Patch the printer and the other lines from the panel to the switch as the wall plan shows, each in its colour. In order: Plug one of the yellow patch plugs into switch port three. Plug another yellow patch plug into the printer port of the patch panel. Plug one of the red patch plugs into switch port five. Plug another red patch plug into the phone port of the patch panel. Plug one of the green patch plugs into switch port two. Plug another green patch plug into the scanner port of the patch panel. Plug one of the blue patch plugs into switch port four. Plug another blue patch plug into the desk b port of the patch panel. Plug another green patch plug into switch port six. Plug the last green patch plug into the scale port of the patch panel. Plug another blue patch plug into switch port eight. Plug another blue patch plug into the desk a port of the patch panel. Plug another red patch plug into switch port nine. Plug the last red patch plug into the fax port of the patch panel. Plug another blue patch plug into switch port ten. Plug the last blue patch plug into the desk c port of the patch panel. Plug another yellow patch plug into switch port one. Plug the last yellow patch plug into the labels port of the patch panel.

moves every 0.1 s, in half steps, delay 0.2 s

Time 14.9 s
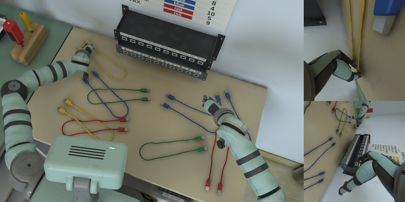C565 R565743360542574552423500563060t513489603i513588604m505537562e593718257 L427801453444567549435500424006t512474604i513449606m506463563e384745368

L525428435498518499500i502510496m500500497
L543428429498530499500t501488496i502511496m500500497e470452483
L560436428497540500500e479456485
L573446433496544499500m500500497
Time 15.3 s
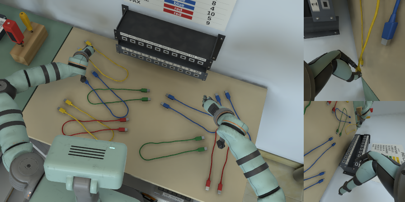C565 R565743360542574552423500563060t513489603i513588604m505537562e593718257 L431788442450567555427500432004t513474604i514451605m506463559e377739365

L582454438497546497500
L591462443497546497500
L596468447496546499500m500500498
L599474452496548499500
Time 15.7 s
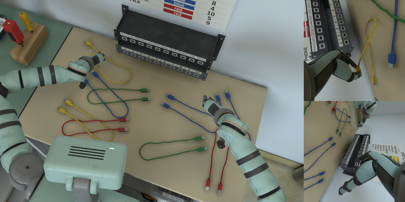C565 R565743360542574552423500563060t513489603i513588604m505537562e593718257 L449777428471568567408500460004t512473604i514451605m506463556e373731362

L601482459496550499500
L602492468496552499500m500500498e550494521
L599500478496552499500e556492520
L583508494496550499500
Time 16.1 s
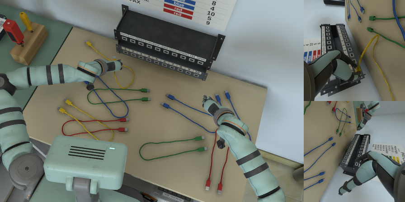C565 R565743360542574552423500563060t513489603i513588604m505537562e593718257 L469773420492570571400499490004t512473604i514451605m506463555e380729365

L566514505498542499500
L547516513500528497500
L530516514500516497500
L514510509
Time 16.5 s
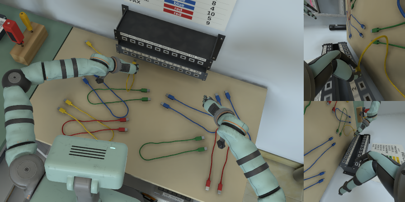C565 R565743360542574552423500563060t513489603i513588604m505537562e593718257 L490776419519572567404499528004t512473604i514451605m506463553e392728369

L503500503501502498500
Lt503488497
hold
hold
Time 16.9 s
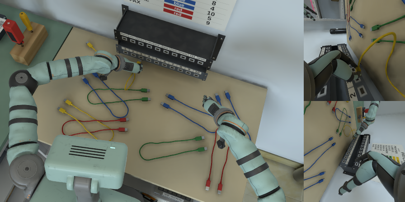C565 R565743360542574552423500563060t513489603i513588604m505537562e593718257 L493778421523572566406500533004t512473604i514451605m506463553e396732371

hold
L497498497
hold
L498498496
hold
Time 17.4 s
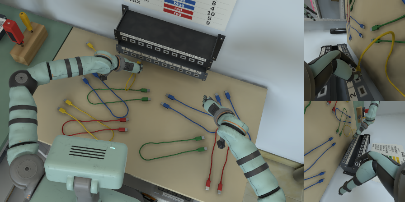C565 R565743360542574552423500563060t513489603i513588604m505537562e593718257 L493778421523572566406500533004t513473604i514451605m506463553e396732371

hold
L502496504503496497500
L504496508505494494500
L502496507507496495500
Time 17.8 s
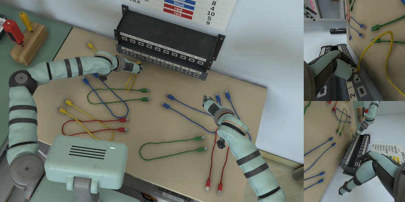C565 R565743360542574552423500563060t513489603i513588604m505537562e593718257 L493778420523572566406500533004t513473604i514451605m506463553e396732371

L502496504
L502496504
L501498506
L501498506
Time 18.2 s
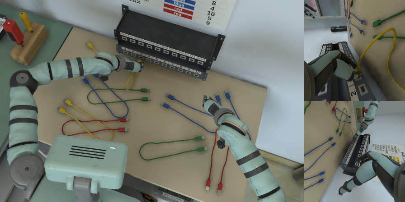C565 R565743360542574552423500563060t513489603i513588604m505537562e593718257 L494778423523569569405502531004t513473604i514451605m506463553e397732371

L501496506
R498496499 L501496506
Le507498501
hold
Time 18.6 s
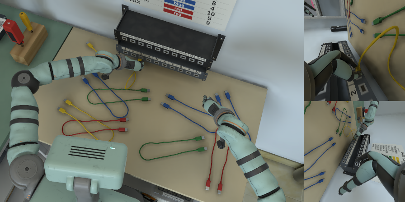C565 R565743360542574552423500563060t513489603i513588604m505537562e593718257 L494778424523569569405502531004t514473604i514451605m506463553e398733371

hold
hold
Lt500485494i502514495
L497498503t502476490i504523490
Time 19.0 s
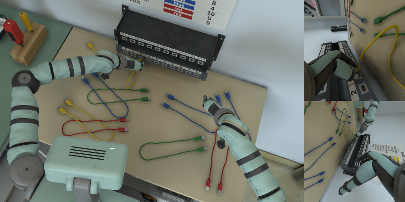C565 R565743360542574552423500563060t513489603i513588604m505537562e593718257 L495778424523569569405502531004t514473604i514451605m506463553e398732371

L499498504t502471485i505528485
L498498506
L498498506t503471486i506529484
L498498506
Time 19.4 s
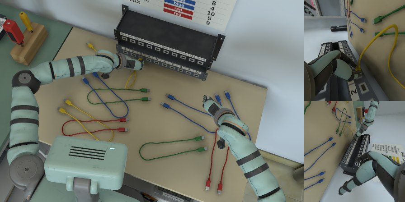C565 R565743360542574552423500563060t513489603i513588604m505537562e593718257 L495778425523569569405502531003t514472604i513451605m506463553e399732371

L498498512
L500498516t502473487i505528485
L500500518t502474488i505527486
L501500521
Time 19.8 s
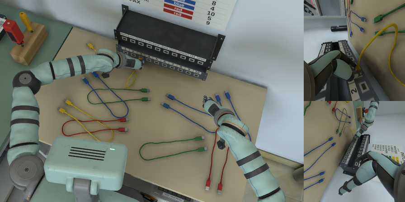C565 R565743359542574552423499563060t513489603i513588604m505537562e593718257 L495778426524569569405502531003t514472604i514451605m506463553e399733371

L501502521t501475489i505526487
L500500518t501476489i504526487
L502500517500498500500
L500500516
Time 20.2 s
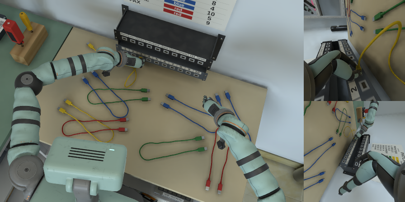C565 R565743359542574552423500563060t513489603i513588604m505537562e593718257 L495778427524569568405502531003t516472604i514451605m506463553e400735372

Lt500475489i505527486
hold
Lt500474488i505528485
hold
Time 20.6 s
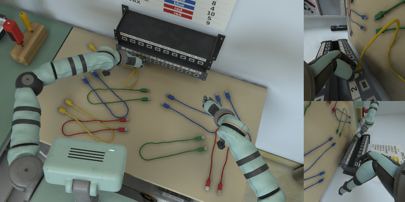C565 R565743359542574552423500563060t513489603i513588604m505537562e593718257 L495777428523569568405502531003t517472604i514451605m506463553e401735372

hold
hold
hold
hold
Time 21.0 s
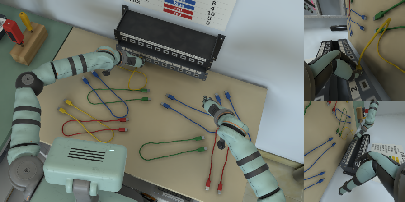C565 R565743359542574552423500563060t513489603i513588604m505537562e593718257 L495777428523569568405502531003t517472604i513451605m506463553e401735372

hold
hold
L501502508t499481493i503520491
L503502503t500494498i501506498
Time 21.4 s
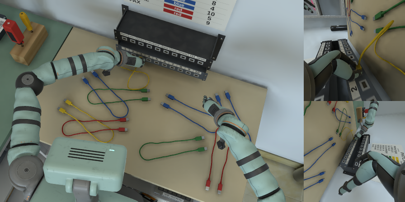C565 R565743359542574552423500563060t513489603i513588604m505537562e593718257 L495777428523569568405502531003t517472604i513451605m506463553e401735372

L501502498t500501500i499500500
L499502494t500501500i498498500
L498500490t500501500i499498500
L494494485t501501500i500497500
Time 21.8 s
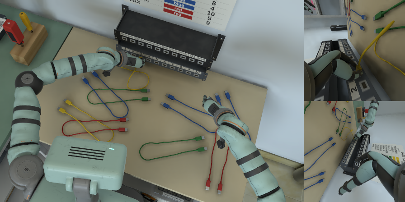C565 R565743360542574552423500563060t513489603i513588604m505537562e593718257 L495778428523569569405502530005t517473604i514450605m506463553e401734372

L490482474t500504500i500494500m500500502
L488472467t497505500i499495500
L488472467t496505500i499496500m500501506
L488474467t496501500m500501506e487478494
